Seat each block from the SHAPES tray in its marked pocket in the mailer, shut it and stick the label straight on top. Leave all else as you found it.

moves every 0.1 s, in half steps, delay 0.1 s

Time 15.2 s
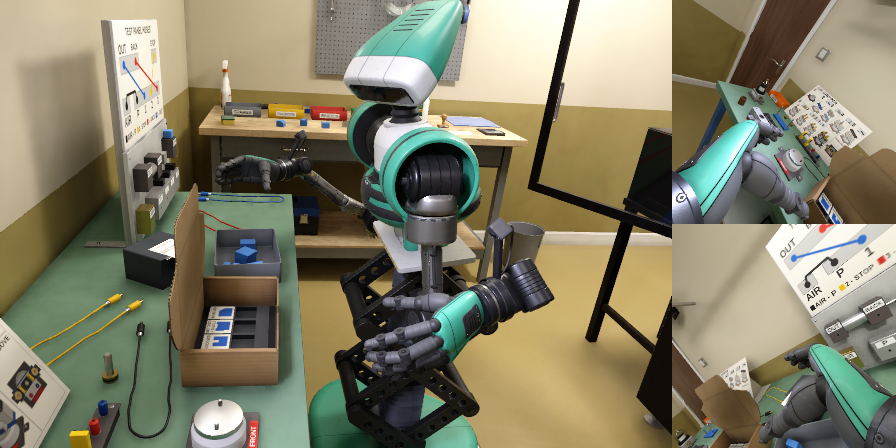C522 R450588534490514401404471506096t515488623i521606624m504606625r487607622l472604602e540637615 L523594397408530526527498596096t515512623i521394624m504394625r487393622l472396602e559638467

hold
Lm500502500
Li498500500m500519499r500511501l500502501
Li496500500m500544485r500542494l502524507
Li495500500m502556462r502564467l506554496
Li496500500m502543456r503553448l507562468
Lm502519467r502525453l504540454
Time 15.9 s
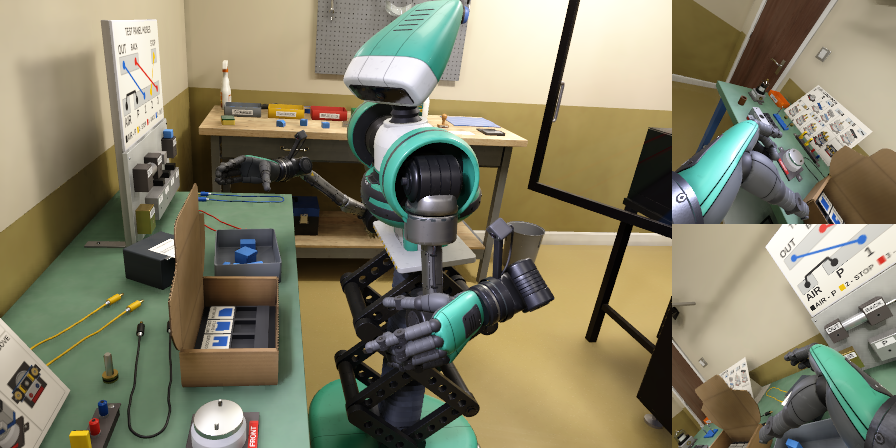C522 R450588534490514401404471506096t515488623i521606624m504606625r487607622l472604602e540637615 L523594397408530526527498596077t515512623i517395624m505446601r488448605l476435606e559638467

Lr501504475
Lm500501493l500500485
Lm500500496r500500498l501500497
Rm500498500 Lr500500498l501500496
Ri498500500m500481499r500489501l500498501 Ll500499497
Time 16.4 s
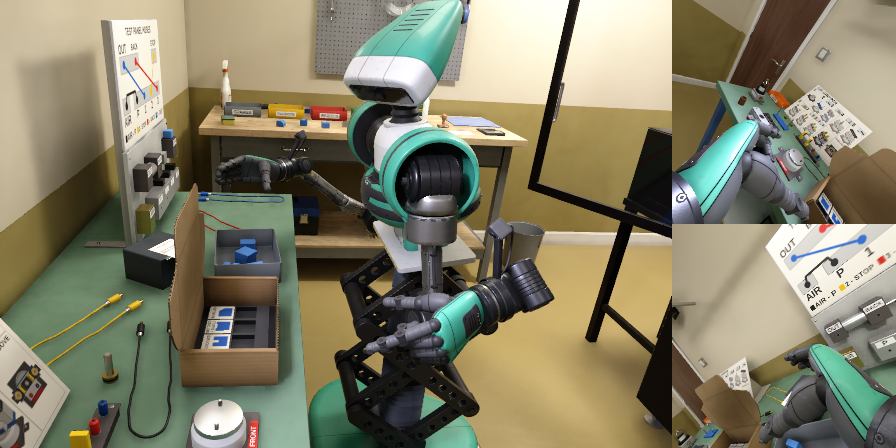C522 R450588534490514401404471506096t515488623i521606624m504606625r487607622l472604602e540637615 L523594397408530526527498596072t515512623i515395624m506456575r490460567l479461562e559638467

Ri496500500m500456485r500458494l502476507 Ll501500498
Ri495500500m502444462r502436467l506446496 Ll500500499
Rm502457456r503447447l507438468
Ri498500500m502481467r502475452l504460454
Rm501495486
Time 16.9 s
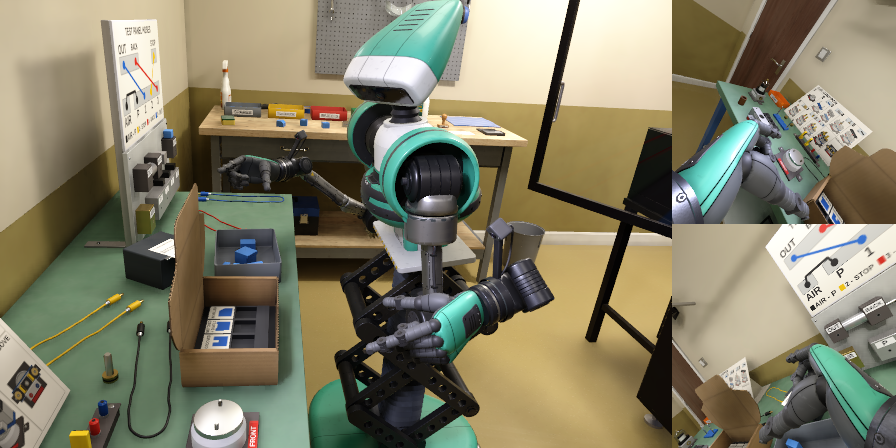C522 R450588534490514401404471506071t515488623i516604624m506544582r490539574l478538578e540637615 L523594397408530526527498596072t515512623i515395624m506456575r490460566l478461560e559638467

Rm500498493l501500485
Rm500500495r500500498l501500497
R500492500l501500498e495490514 L500494500e509494502
R501478501e487470535 L501480501e524480509
R503462500499500501500l500500498e485450543 L504464501499500501500e535464513
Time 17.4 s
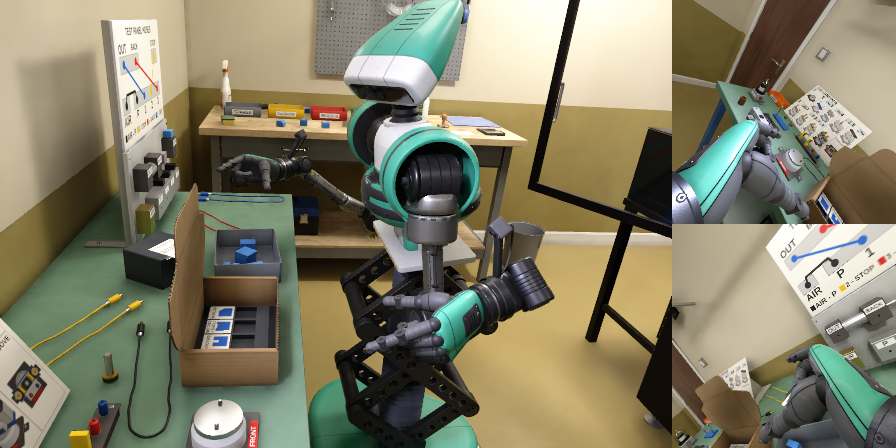C522 R450586534490514401404471506072t515488623i516605624m506544574r490540567l479539562e538634618 L522591397408530526527498596072t515512623i515395624m506456575r490460566l478461560e561636468

R503450500l500500498e483440539 L504452501e536454511
R501444501e482440532 L501446501e536450505
R500450500e486444525 L500450500e529452504
R500460500e492446520 L499458499e524456506
R500464500e495448517 L497462500e520456508
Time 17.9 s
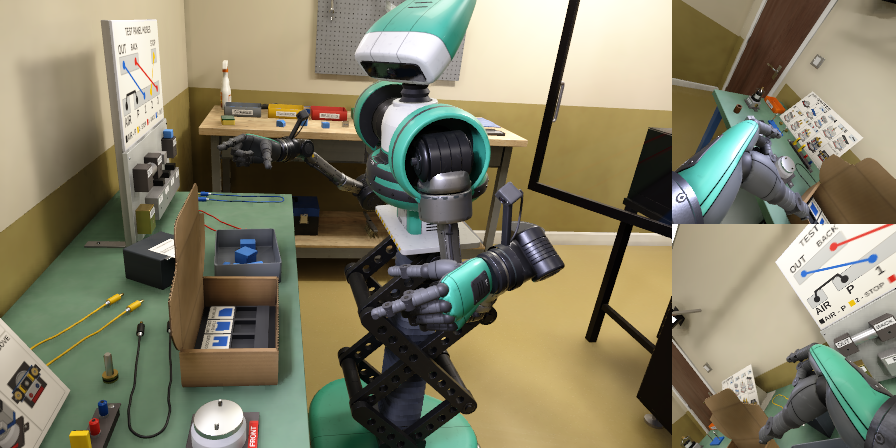C522 R451572534490513401405471506072t515488623i516605624m506544574r490540567l478539560e534619626 L523578397408530526527498596072t515512623i515395624m506456575r490460566l478461560e570623469

R499464501e495448517 L499464501e520458510
R497466500e495448517 L500466500e523456510
R499476499e501446520 L500476500e523458516
R499492499501500499500e501466517 L500490500501500499500e520474513
L500500500e512492505
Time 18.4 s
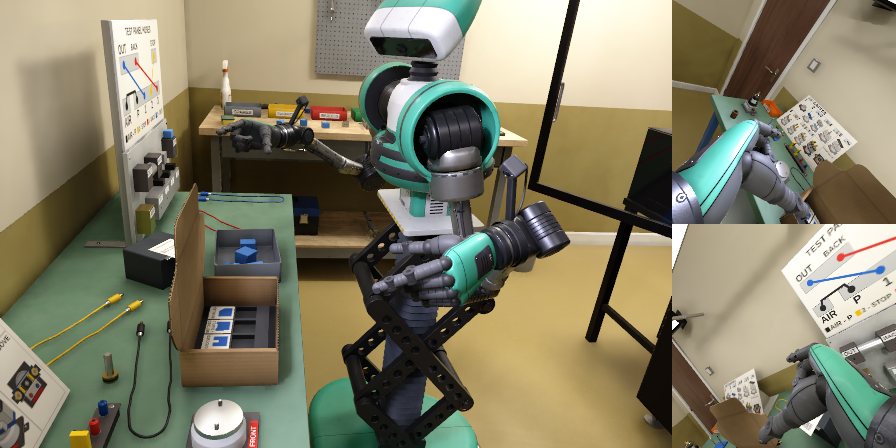C522 R450565534490513401404471506072t515488623i516605624m506544574r490540567l478539560e534605631 L523571397408530526527498596072t515512623i515395624m506456575r490460566l478461560e576612472

hold
hold
hold
hold
R501498501499500499500
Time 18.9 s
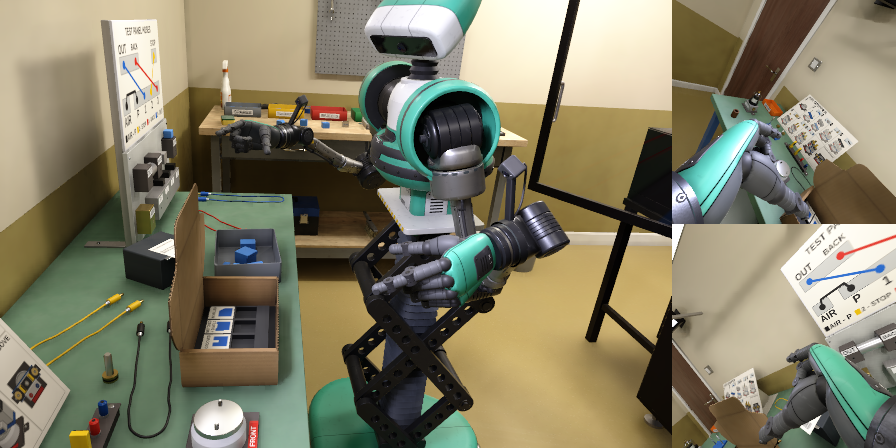C522 R450566534490514401404472506072t515488623i516605624m506544574r490540567l478539560e534606631 L523571397408530527527498596072t515512623i515395624m506456575r490460566l478461560e576613472

R503496500494498495500
R503494500488494489500
R504494501482492484500
R506492503475490477500e498490517
R504490504469486469500
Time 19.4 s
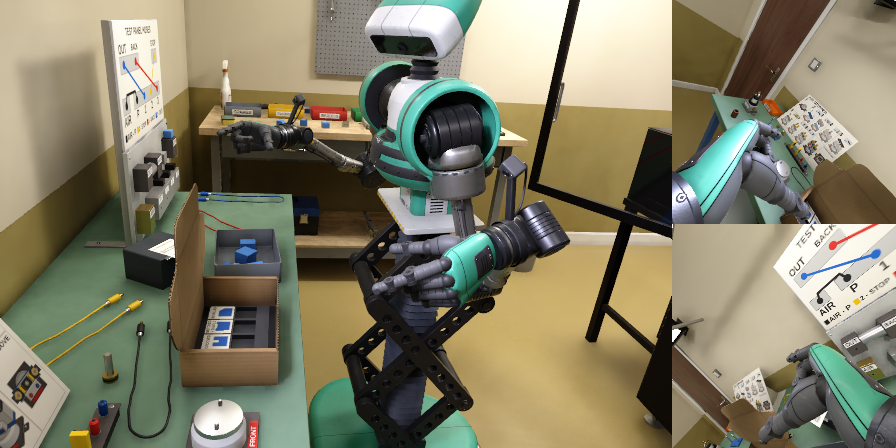C522 R451564534495504400402482504072t515488623i516605624m506544574r490540567l478539560e534606632 L523571397408530527527498596072t515512623i515395624m506456575r490460566l478461560e576613472

R503488508463484463500
R501486511458486457500e498486520
R495484517455486451500e497484521
R487486523449484446500e495482523
R479488532445484439500e497480524
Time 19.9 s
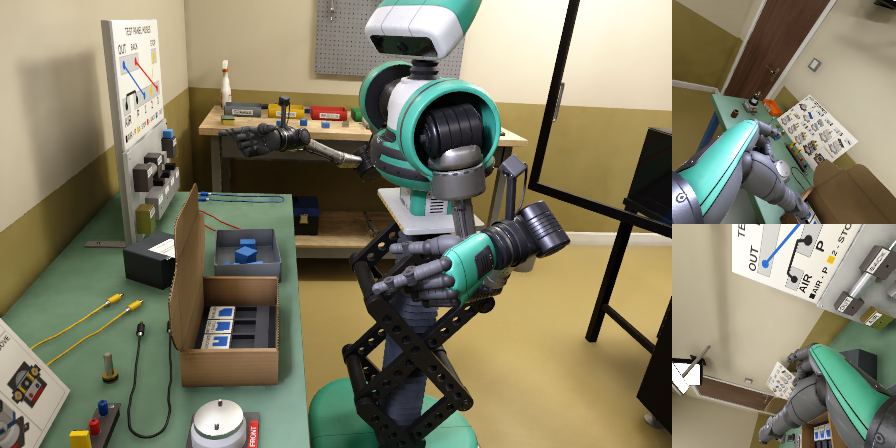C522 R451559539501460408404526487072t515488623i516605624m506544574r490540567l478539560e533601639 L523571397408530527527498596072t515512623i515395624m506456575r490460566l478461560e576613472

R471492538443486435500e497478527
R461496546440490429500e496476529
R453504552437492426500e495474526
R446514556436496425500
R441526562434498421500
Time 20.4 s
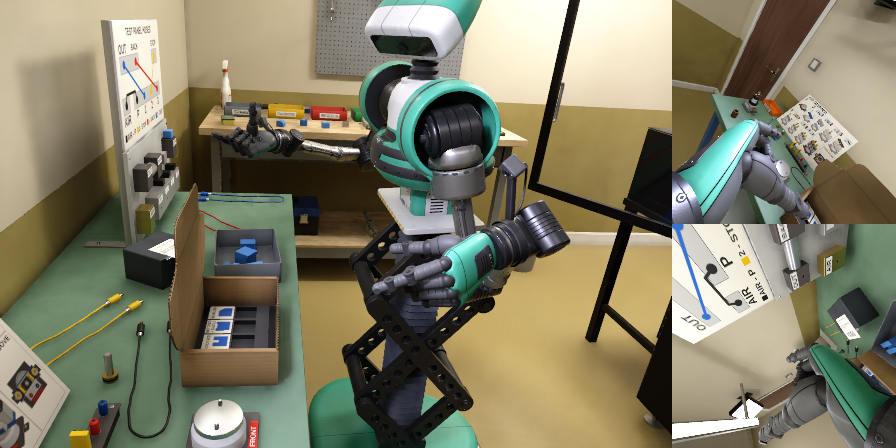C522 R440557551473426439434561456072t515488623i516605624m506544574r490540567l478539560e532596645 L523571397408530527527498596072t515512623i515395624m506456575r490460566l478461560e576613472

R438540565433502420500
R438550568436506419500
R444560568437508421500
R449568567437512424500
R459574566439518425500e497476519
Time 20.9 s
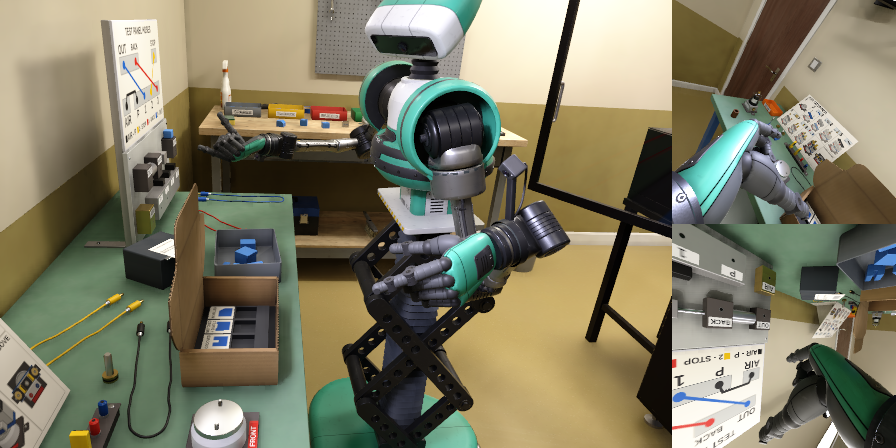C522 R420574573414449490480551416072t515488623i516605624m506544574r490540567l478539560e530586653 L523571397408530527527498596072t515512623i515395624m506456575r490460566l478461560e576613472

R469578561443520429500e497474519
R478578556446522432500e495472517
R487574553449524437500e494472516
R495572547455524443500
R502566540460522449500
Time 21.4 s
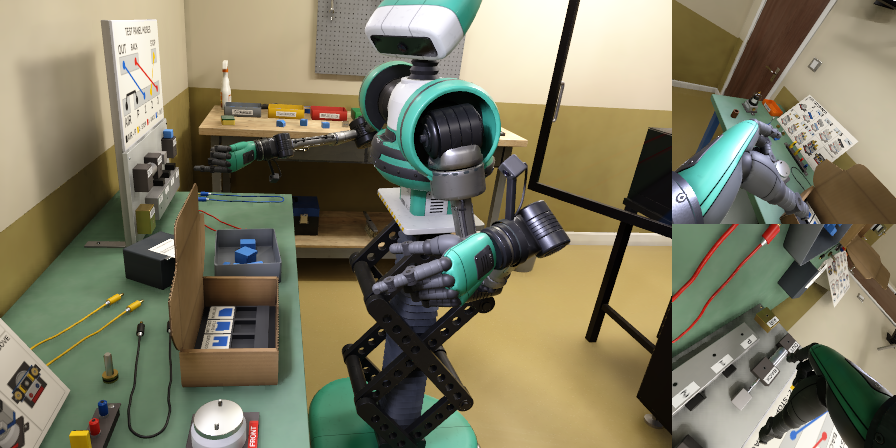C522 R415595589402506519482517403072t515488623i516605624m506544574r490540567l478539560e530580656 L523571397408530527527498596072t515512623i515395624m506456575r490460566l478461560e576613472

R504556534465522455500
R508548529470522462500
R509538522476518467500
R509530517480514474500
R508520512486510482500
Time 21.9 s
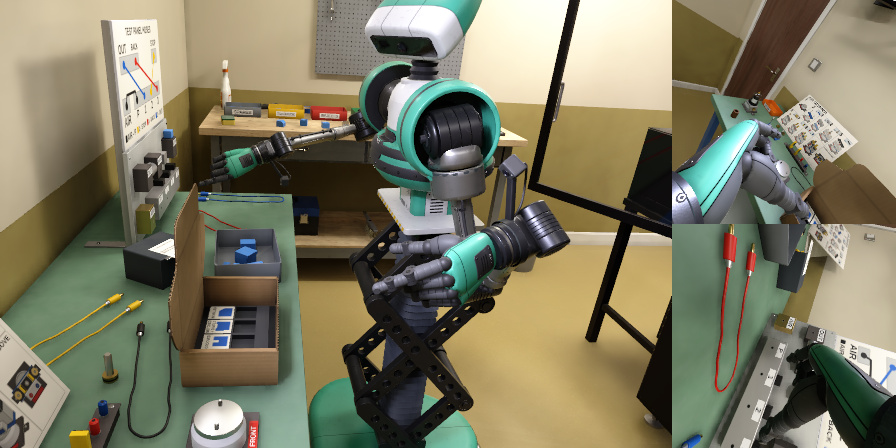C522 R417611597418550529466497406072t515488623i516605624m506544574r490540567l478539560e529575659 L523571397408530526527498596072t515512623i515395624m506456575r490460566l478461560e576613472

R506512508491508489500
R502504504497504494500
hold
hold
hold
R496498504499502499500
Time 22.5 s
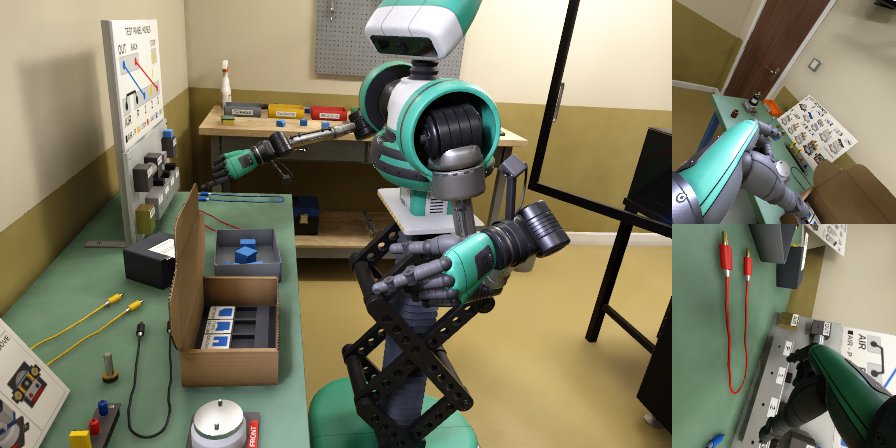C522 R418613599422555529462496407072t515488623i516605624m506544574r490540567l478539560e529574660 L523571397408530526527498596072t515512623i515395624m506456575r490460566l478461560e576613472

R481490523493514496500
R458478551483532489500e495532482
R447474573469546480500e490556466
R451478577458550472500e484564455
R466486567447546466500e476566446
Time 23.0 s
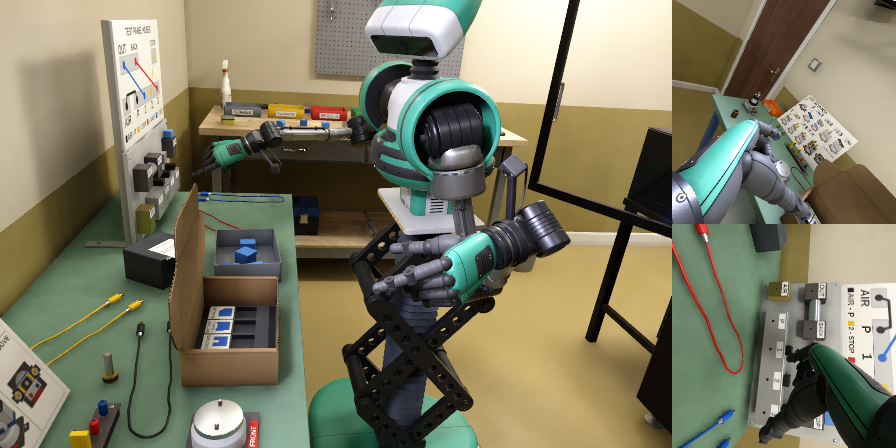C522 R409609613441572537435485426072t515488623i516605624m506544574r490540567l478539560e526584653 L523571397408530526527498596072t515512623i515395624m506456575r490460566l478461560e576613472

R483492542443534462500e473560443
R496496516447520466500e475548447
R501496501461510478500e481532461
R503498497480504490500
hold
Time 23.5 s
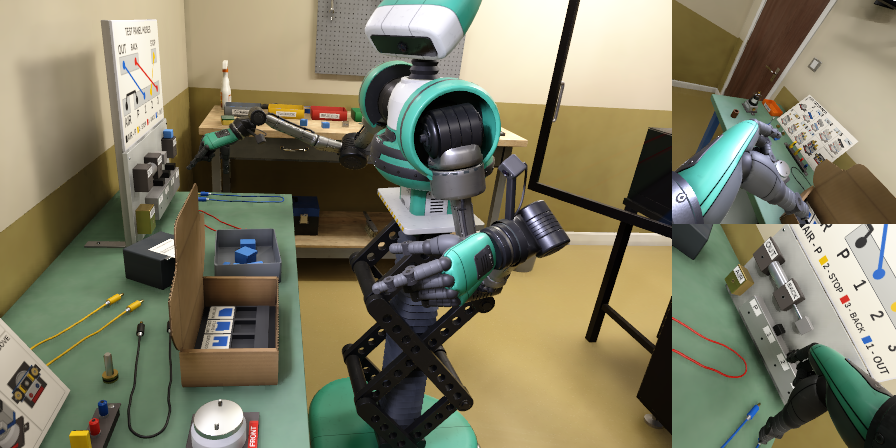C522 R408609617467594510418478447072t515488623i516605624m506544574r490540567l478539560e520594642 L523571397408530526527498596072t515512623i515395624m506456575r490460566l478461560e576613472

hold
hold
B500501500
B499504500
B497509500
B496514500
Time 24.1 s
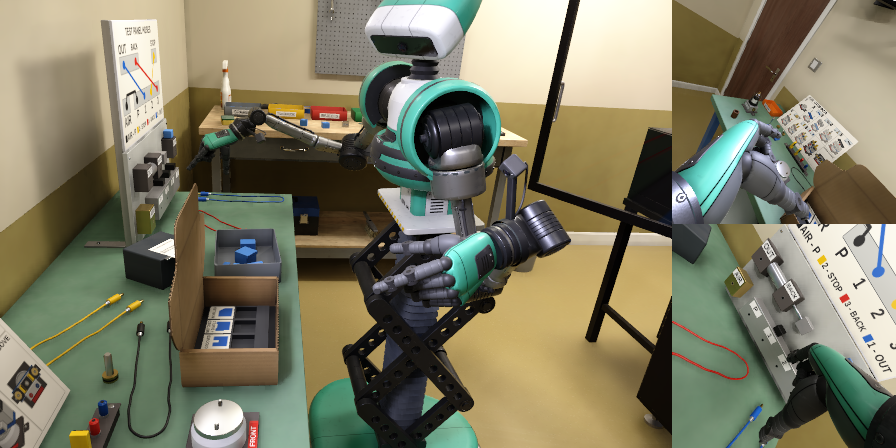C522 R409609616467594510418478447072t515488623i516605624m506544574r490540567l478539560e521594641 L523571396408530526527498596072t515512623i515395624m506456575r490460566l478461560e577613470

B495519500
L501502496 B493524500
B491529500
B490533500
B490537500
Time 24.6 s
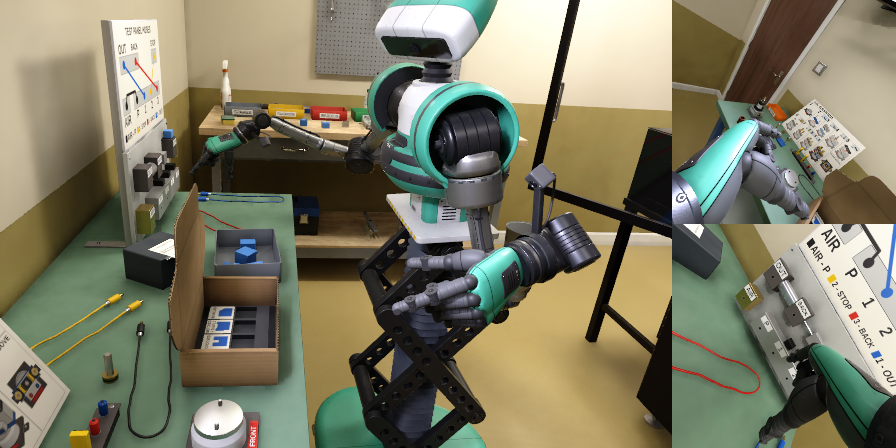C522 R414609604467594511418478447072t515488623i516605624m506544574r490540567l478539560e526594631 L528571384408530526527498596072t515512623i515395624m506456575r490460566l478461560e582613461

B489540500
R500498497 B488543500
B487545500
B486547500
B486549500
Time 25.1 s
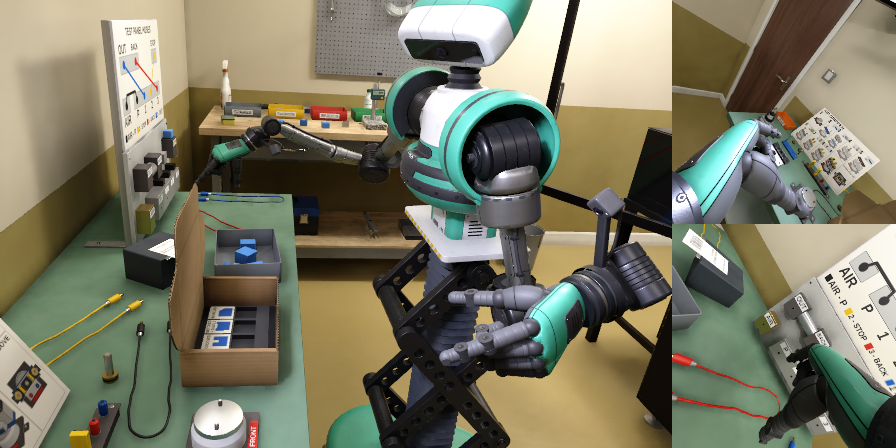C522 R425609580467594511418478447072t515488623i516605624m506544574r490540567l478539560e537594605 L540571360408530526527498596072t515512623i515395624m506456575r490460566l478461560e593613435

B486551500
B485551500
B485550500
B486550500
B486549500
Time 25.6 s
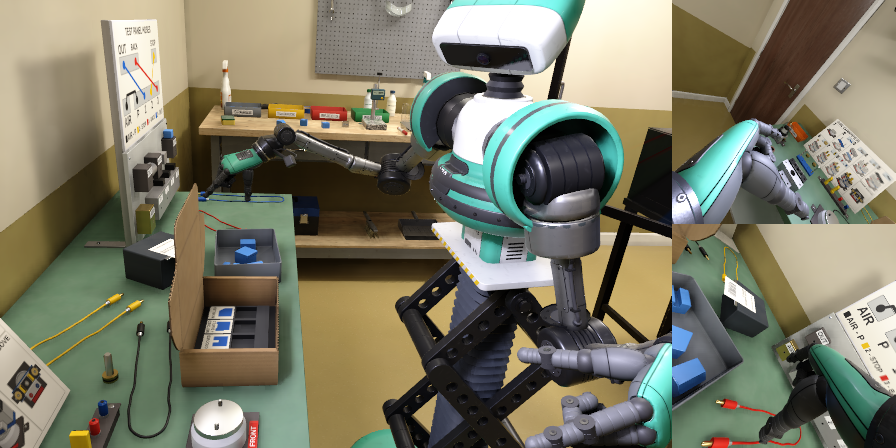C522 R437609553467594511418478447072t515488623i516605624m506544574r490540567l478539560e549594579 L552571333408530526527498596072t515512623i515395624m506456575r490460566l478461560e605613408

B486547500
B487545500
B488542500
B489539500
B490536500
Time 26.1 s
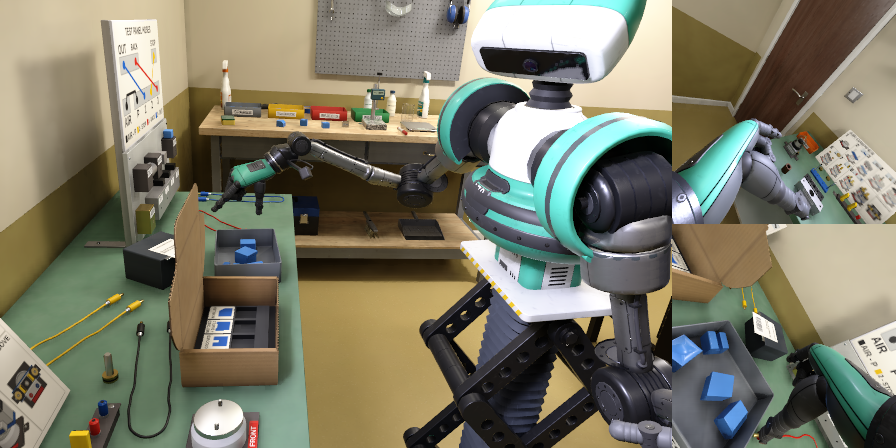C522 R448608530467594511418478447072t515488623i516605624m506544574r490540567l478539560e560594556 L562571310408530527527498596072t515512623i515395624m506456575r490460566l478461560e616613386

B491532500
B492527501
B494523501
B495518500
B496513499
